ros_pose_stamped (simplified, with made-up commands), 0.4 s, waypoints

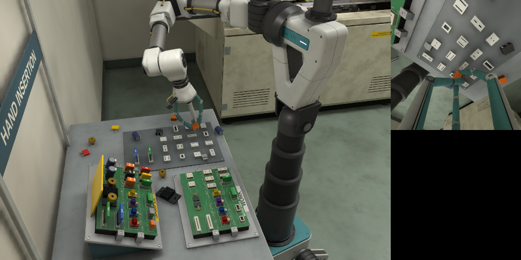R 277 -222 74, -26 1 -97, -10 -99 2, 27, tips 0 19 187, 17 11 201, -17 10 200. Base. Camera 758 748 892, -35 -71 -61, -89 45 -1
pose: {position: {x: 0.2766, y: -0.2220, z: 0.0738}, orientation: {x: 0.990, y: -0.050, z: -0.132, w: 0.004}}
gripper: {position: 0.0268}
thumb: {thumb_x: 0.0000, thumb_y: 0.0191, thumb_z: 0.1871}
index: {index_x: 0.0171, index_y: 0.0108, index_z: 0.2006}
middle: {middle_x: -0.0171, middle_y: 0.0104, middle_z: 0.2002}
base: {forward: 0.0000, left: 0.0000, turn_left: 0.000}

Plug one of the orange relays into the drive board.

pose: {position: {x: 0.2853, y: -0.1919, z: 0.0777}, orientation: {x: 0.945, y: -0.307, z: -0.109, w: -0.030}}
gripper: {position: 0.0115}
thumb: {thumb_x: 0.0000, thumb_y: 0.0188, thumb_z: 0.1870}
index: {index_x: 0.0059, index_y: 0.0099, index_z: 0.1977}
middle: {middle_x: -0.0058, middle_y: 0.0094, middle_z: 0.1972}
base: {forward: -0.0001, left: 0.0000, turn_left: 0.000}
